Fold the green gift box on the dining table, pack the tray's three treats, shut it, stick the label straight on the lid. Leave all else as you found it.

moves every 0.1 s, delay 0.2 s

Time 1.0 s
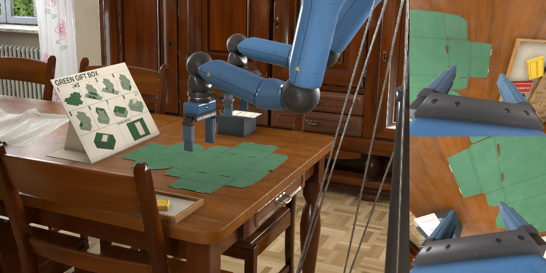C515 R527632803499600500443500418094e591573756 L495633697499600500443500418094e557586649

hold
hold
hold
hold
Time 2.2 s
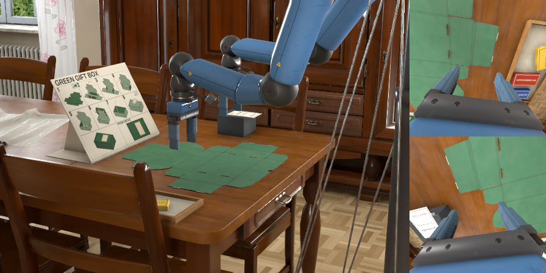C515 R521634804500600500449500414077e586570758 L479634709501600500449500414066e542581660

R495500500500497500460 L483499514501497500460
R499499499500499500460 L495499504501499501463
R501499499500500500466 L501499499
R501499500
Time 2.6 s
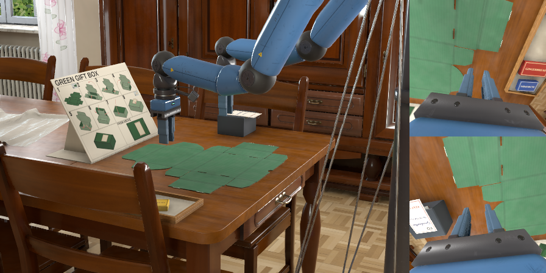C515 R518635804501600500453500412020e584568760 L470635716501600500453500412008e533576667

hold
hold
hold
R500502500 L500502500
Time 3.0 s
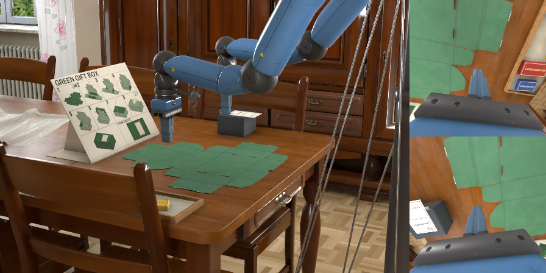C515 R518634804501600500453500412000e584568760 L471634715500600500453500412000e534576666

R501508500e501510499 L500508500e499508500
R501516500e501519499 L501516500e499518500
R500523500e501523499 L501523499e500522500
R499525500e500521500 L500525500e500521500
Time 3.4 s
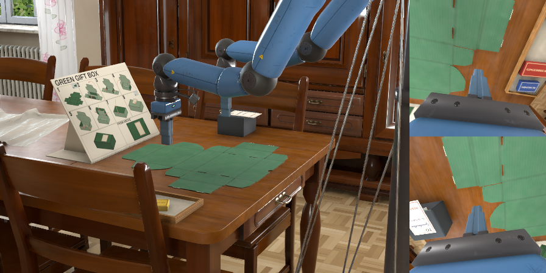C515 R518639804501600500453500412000e584572760 L471639715500600500453500412000e534580666

R500523500e500521499 L500524500e499520500
R500518500e501521499 L500518500e499520500
R500510500e501518499 L500510500e499516500
hold
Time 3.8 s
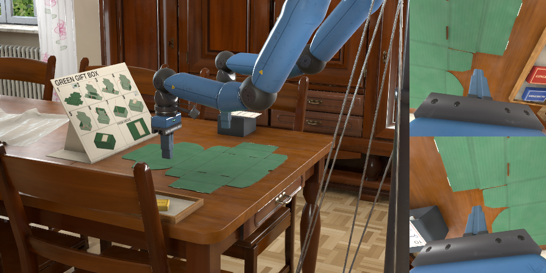C515 R518649804501600500453500412000e584582760 L471649716500600500453500412000e534590666

hold
R501500499
hold
hold
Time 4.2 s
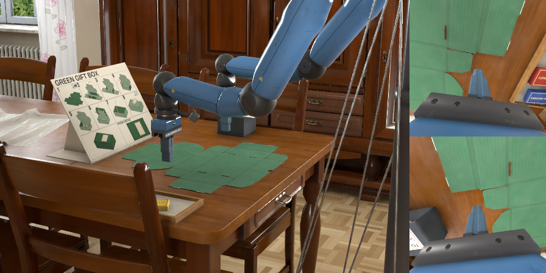C515 R518649804501600500453500412000e584584760 L471649716500600500453500412000e534591666

R500512499 L501512500
R500524498 L502524501
R500528498501500501500 L503527501
R499524499 L502524501500501500500
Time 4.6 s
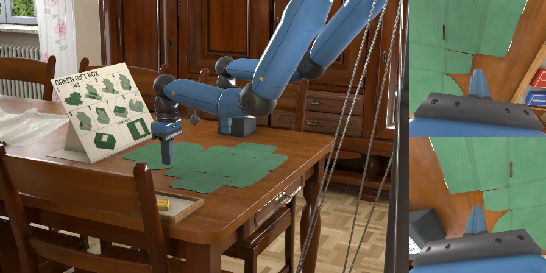C515 R518655804501600500453500412000e583583760 L471655716500600500453500412000e534591667

R500516499 L501517500
R500508500 L501508500
R501504499 L500503500
R501503499 L500503500
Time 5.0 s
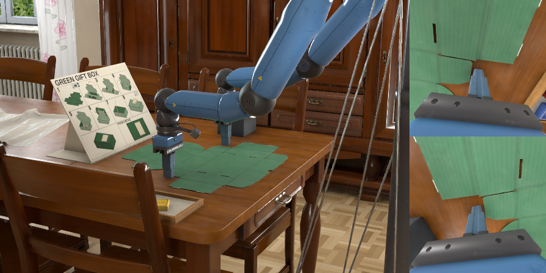C515 R518662803500600500453500412000e582582760 L472663716500600500452500412000e533591667

R500502500 L500502500
R500502500
L500502500
hold
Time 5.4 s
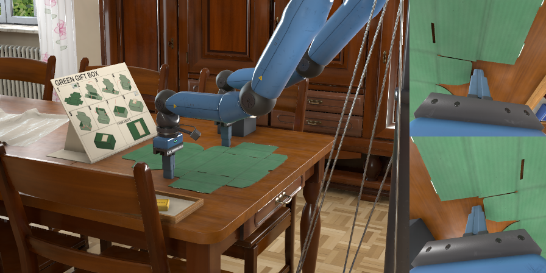C515 R518663803500600501453500412000e582582760 L472663716500600500452500412000e533591667

hold
R501501502 L504501506
R501500503 L507500512
L506500510
R500500500 L502500504
R499500497 L500500502
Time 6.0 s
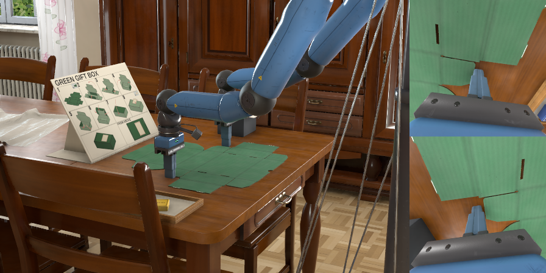C515 R518663804500600501453500412000e582582761 L473663719500600500453500412000e534591669

R497500494
R497499494 L501500502
R497496495499500500500
R497492495
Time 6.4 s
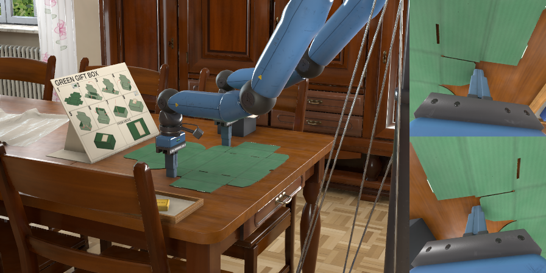C515 R518663803500600501453501412000e582582760 L473663719500600499453499412000e534591669

R497488494
R496483491
R494480487
R491481483
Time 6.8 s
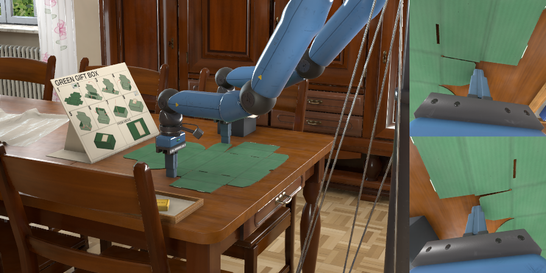C515 R518659803500600502452502412000e583583759 L473663719500600499453499412000e534591669

R490485479 L501500503
R488493475
R487503473
R485508474
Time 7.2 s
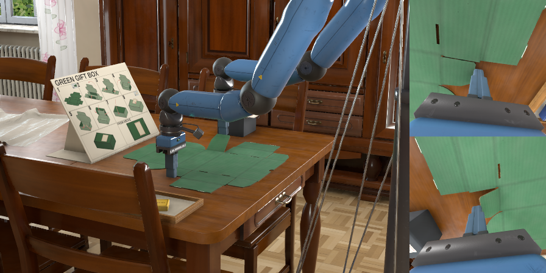C515 R515649797500600502452502412000e583585755 L474663719500600499453499412000e534591669

R485509474
R487515476
R490521481
R494522488
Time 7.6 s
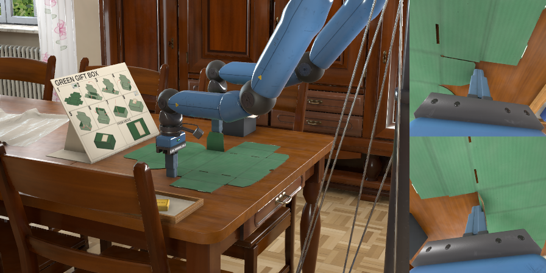C515 R508653785500600501453501412000e580584751 L474663719500600500452500412000e534591669

R497519494
R499511497 L501500502
L502500504
L502498505
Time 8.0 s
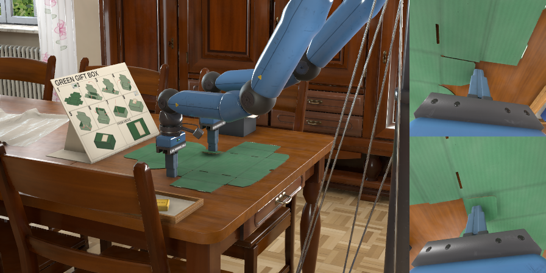C515 R506661781500600501453500412000e577582751 L474663720500600500452500412000e534590669

L502496505
L502492505
L503488506
L504483509
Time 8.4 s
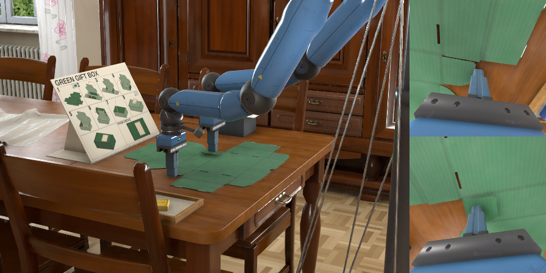C515 R506661781500600501453501412000e577582751 L474662720500600499453499412000e534591669

L505480512
L508480517
L510483521
L512493525
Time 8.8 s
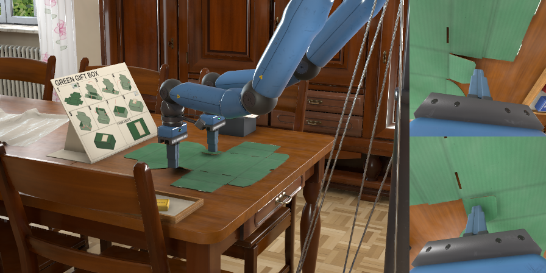C515 R506661781500600501453501412000e577582751 L475654722500600499453499412000e535590670

L513503527
L514509528
L513510528
L512516524
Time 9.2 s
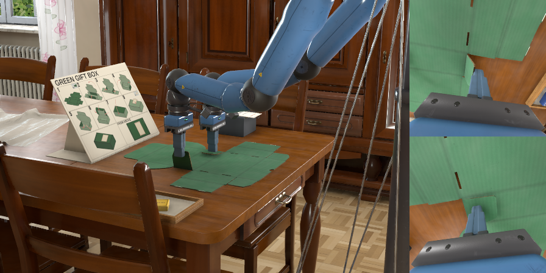C515 R506661781500600501453500412000e577582751 L481651733500600499452499412000e535589676

L510521519
L506523512
L503520506
L501512502
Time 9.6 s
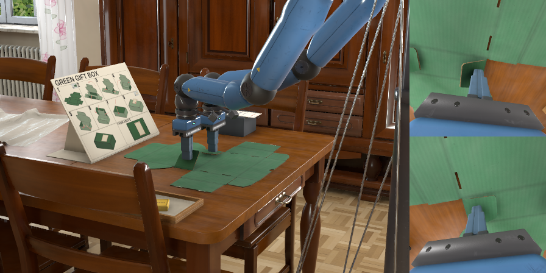C515 R506661781500600501453500412000e577582751 L486658742500600500452500412000e535585681

R501503500 L499503499
R503494506 L496494493
R508485514 L492485484
R517481525 L488481471
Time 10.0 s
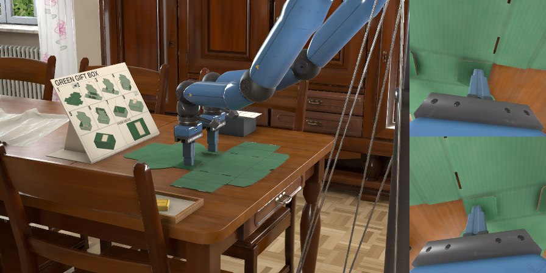C515 R506661781500600500453500412000e578583751 L486661743500600500452500412000e535586681

R528483531 L489483459
R539489525 L501489454
R546495515 L514494453
R551500505 L524499455
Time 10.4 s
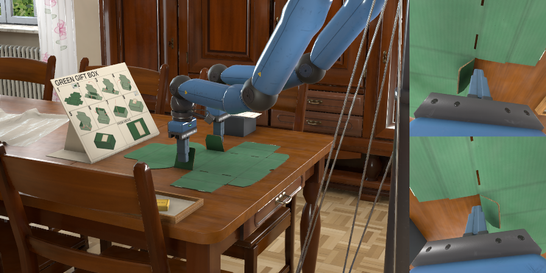C515 R515654792500600500453500412000e587588753 L482654729500600500452500412000e539592669

R552502497 L531502458
R551504491 L536503461
R551505487 L539504464
R549506482 L542505469
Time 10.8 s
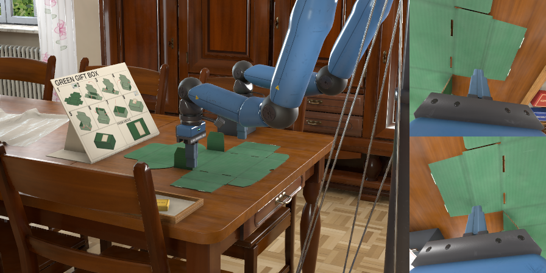C515 R537654793499600500453500412000e605597746 L493654710500600500452500412000e553600653

R547506478 L544505473
R543505478 L543505476
R538504481 L537505479
R522503489 L522503488
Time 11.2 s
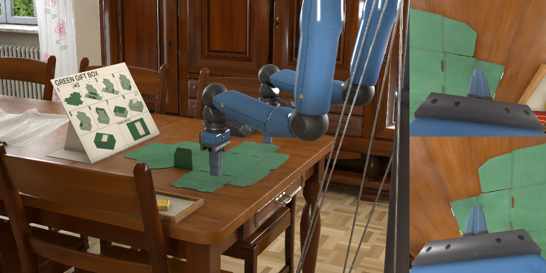C515 R558656785500600500453500412000e623601734 L511656697500600500452500412000e569602638

R507502496 L507501496
hold
hold
hold
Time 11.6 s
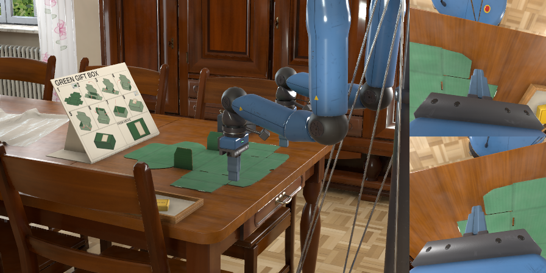C515 R567657780500600500453500412000e628602730 L520657692500600500452500412000e574601634

R500499500
L501499500
R501499500 L501499500
hold
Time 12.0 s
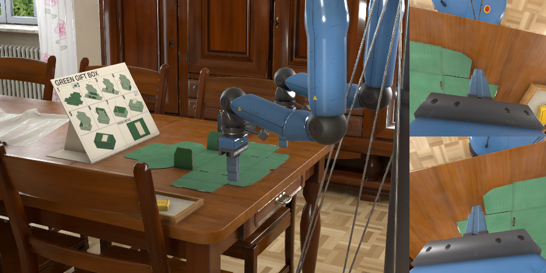C515 R566657781500600500453500412000e628602730 L519657692500600500452500412000e573601634

hold
R500507499 L501508501
R501513499 L501514502
R501512499 L501513501
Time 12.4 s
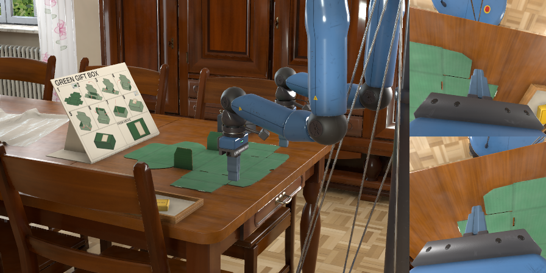C515 R566657781500600500453500412000e628602730 L519657693500600500452500412000e573601634

R500508500 L500508500
R500506500 L500505499
R500504499 L500504500
R499502496 L502502503
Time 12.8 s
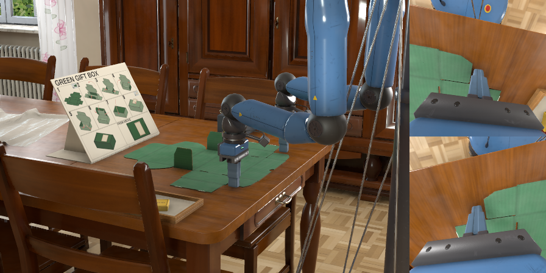C515 R567662780500600500453500412000e628602730 L520662693500600500452500412000e573601634

R497501493 L503501506
R496500492 L502500505
R496500493
R497498495 L501500502
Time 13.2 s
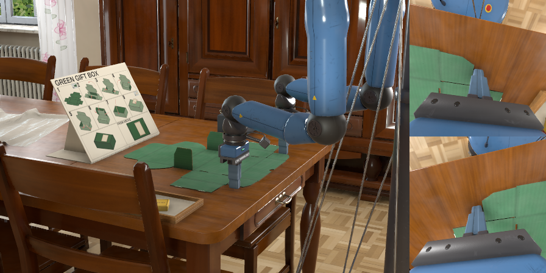C515 R566663779500600501453500412000e629602729 L520663694500600500453500412000e573601634

R498496496
R498492495
R497488494
R496484491
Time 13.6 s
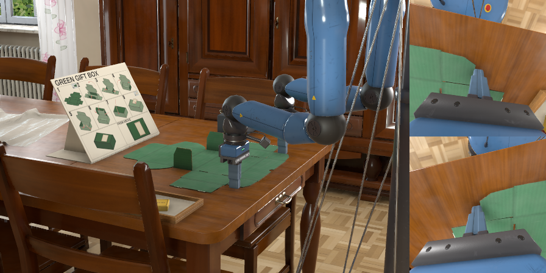C515 R565662778501600502452502412000e629602729 L520663694500600499453499412000e573601634

R494480488
R492481484
R490485480
R488493476
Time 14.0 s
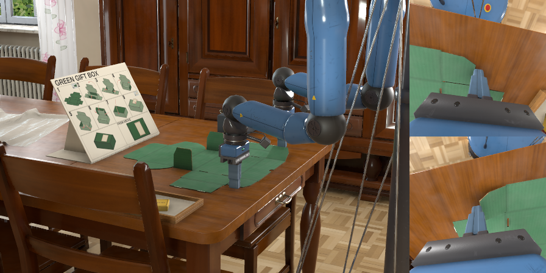C515 R564654775501600502452502412000e629602729 L520663694499600499453499412000e573601634

R486502473
R485507474
R486509474
R488515477
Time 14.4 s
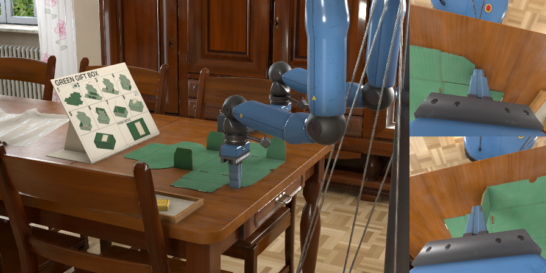C515 R559651765500600501453501412000e629602729 L521663694500600499453500412000e573601634

R490521481
R493522488
R497519494
R499510498 L501500502
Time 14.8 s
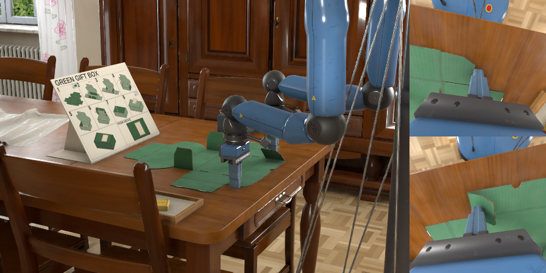C515 R554658756500600501453501412000e629602729 L521663695500600500452500412000e573601634

R500504499 L502500504
L502498504
L502496504
L502492505
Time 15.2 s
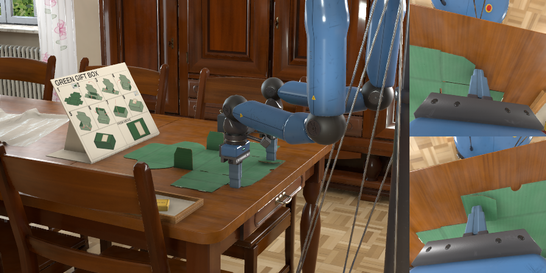C515 R553661755500600501453501412000e629602729 L521663695500600499453499412000e572601634

L503487506
L504482509
L506480512
L508480517
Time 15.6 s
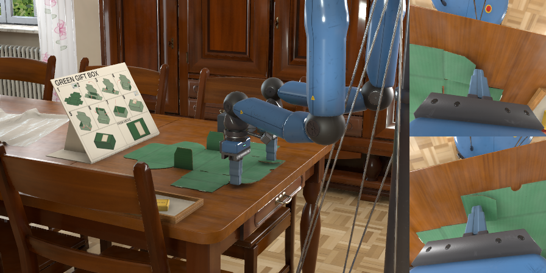C515 R553661756500600501453501412000e629602729 L521659695500600499453499412000e572601635

L510483521
L512492525
L514502528
L514508528501500500500
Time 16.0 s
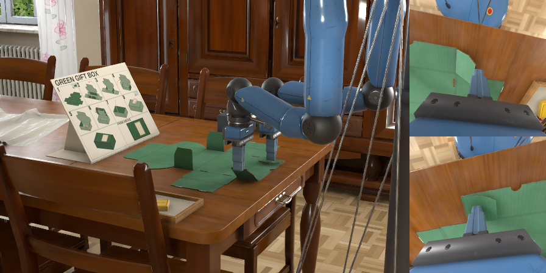C515 R553661756500600501453501412000e629602729 L525649702500600499453499412000e569602638

L513510527
L512515523
L510521519
L506522512
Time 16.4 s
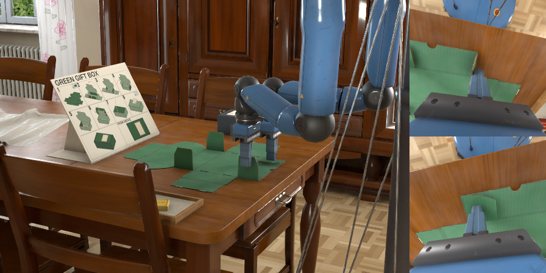C515 R553661756500600501453500412000e629602729 L531653714499600500453499412000e566602643

L503520506
L501512502
R500503500 L499503500
R503494506 L496494494
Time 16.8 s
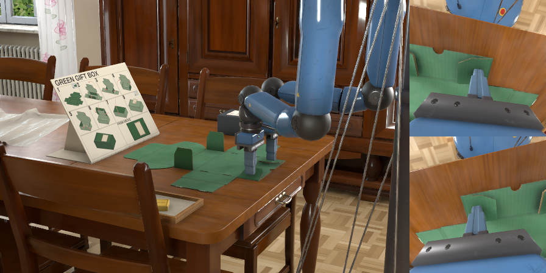C515 R553661756500600501453500412000e629602729 L533661718499600500453499412000e565602645

R508484514 L492484485
R514480527 L486479473
R520480536 L480480463
R523483540 L475483460
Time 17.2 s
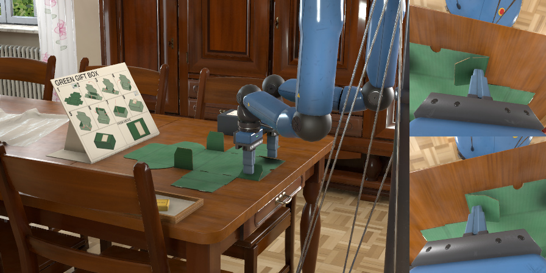C515 R556657760500600500453500412000e629602729 L531657714500600500453500412000e567602641

R521486539 L474486464
R512492525 L483492478
R504498510 L493498492
hold
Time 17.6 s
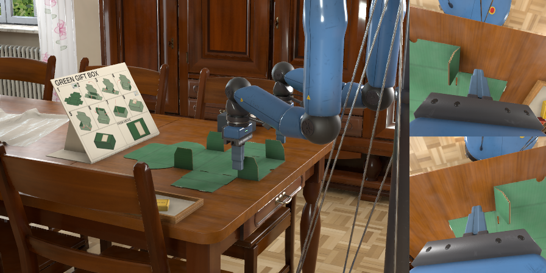C515 R565650776499600500453500412000e628602729 L521650698500600501453501412000e571602636

hold
R500499499
hold
R494500502499493500540 L502500500500504500540
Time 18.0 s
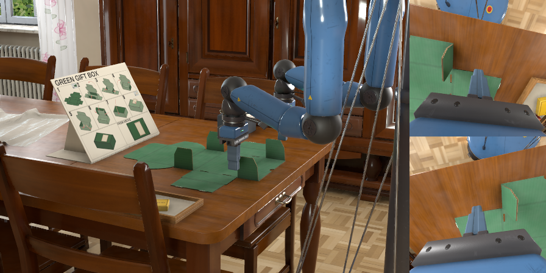C515 R565650777500600500453500412000e628602729 L520650697500600500453500412000e571602636

R483501506497482500540 L504500499500512501540
R475502509495474500540 L505500499500517501540
R472502510495471500540 L506501499500519501540
R472502509495470500540 L507501499500520501540
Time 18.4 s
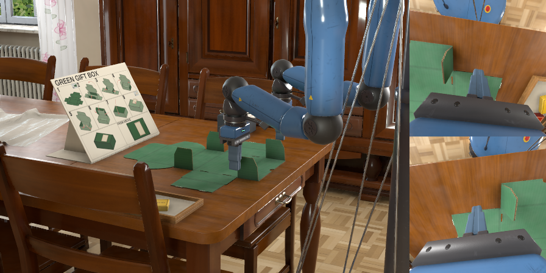C515 R559651779500600496475496403000e622601734 L521650697499600500440499420021e572601635

R473501509495470501540 L507500498500520501540
R474501507496471502540 L506500498500520502540
R474502503496471503540 L506500499500520502530
R476502495496471506537 L507501499500519501500
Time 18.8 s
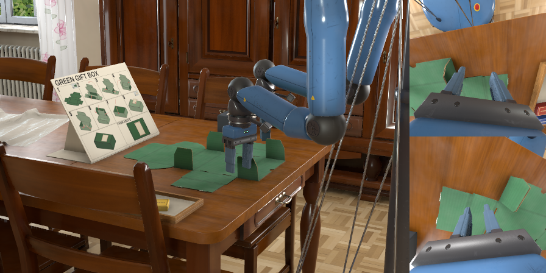C515 R548651783503599490515490402044e610599743 L524650696497600501421498439071e573601632

R478502486495472509500 L506501500500519501500
R479503479495473512500 L505501502500520501500
R480503474495474514500 L505501504500520500500
R481504471495475514500 L504502507500519500500
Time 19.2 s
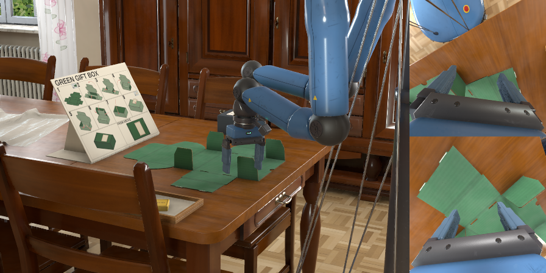C515 R537652779498599483556487418088e605597745 L526651696495600502406496466094e574601630

R480504468495475514500 L502502509499519500500
R478506463495479512500 L501503510499520500500
R476509457497487507500 L501503510499520500500
R476509455499495503500 L502503510499519500500
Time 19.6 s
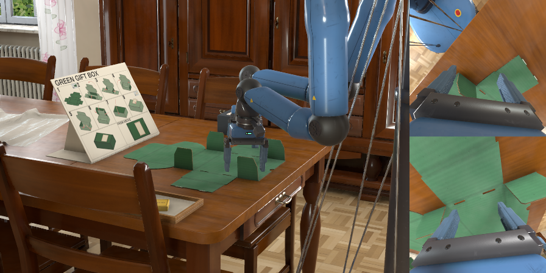C515 R528654766486595473584497447088e606598742 L528652700496600502400496495094e573601632

R478509457 L501502510499519500500
R483509468499500501500 L501502510499520500500
R491509483 L502502510499520500500
R497508494 L502502514500516500500
